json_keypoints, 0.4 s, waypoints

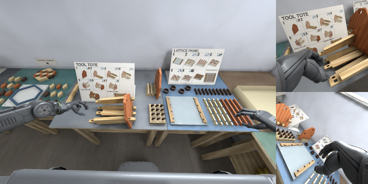R 331 -480 227, 38 18 -91, 82 38 42, 31, tips 13 17 104, 20 61 106, 5 61 105, -8 34 55, -18 32 50. L 408 322 138, -12 -49 -86, -99 0 14, 30, tips 13 -18 105, 20 -61 106, 5 -61 105, -8 -34 55, -18 -32 50. Base. Camera 127 1 670, 63 1 -78, 2 -100 0
{"right": {"points": [285.4, -501.0, 335.4, 310.6, -489.4, 215.9, 352.2, -470.0, 237.3], "thumb": [12.6, 17.4, 104.5], "index": [19.9, 60.7, 105.7], "middle": [5.0, 60.6, 105.4], "ring": [-8.0, 33.9, 55.3], "little": [-17.9, 32.4, 50.0]}, "left": {"points": [422.2, 381.2, 241.9, 383.2, 322.3, 141.7, 432.7, 322.2, 135.0], "thumb": [12.8, -18.1, 104.7], "index": [19.7, -60.5, 105.6], "middle": [5.4, -60.8, 105.1], "ring": [-7.9, -33.7, 55.4], "little": [-17.9, -32.5, 49.6]}, "base": [0.0, 0.0, 0.000]}

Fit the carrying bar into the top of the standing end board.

{"right": {"points": [285.6, -500.9, 335.5, 310.7, -489.3, 216.0, 352.3, -469.8, 237.4], "thumb": [12.7, 16.8, 104.5], "middle": [5.0, 60.5, 105.4], "ring": [-8.0, 34.4, 55.1], "little": [-17.8, 32.4, 50.1]}, "left": {"points": [433.3, 439.8, 240.8, 394.7, 381.0, 140.4, 444.3, 380.9, 133.8], "thumb": [12.7, -18.2, 104.7], "ring": [-8.0, -34.5, 54.8], "little": [-17.7, -32.5, 49.6]}, "base": [0.0, -0.1, 0.000]}
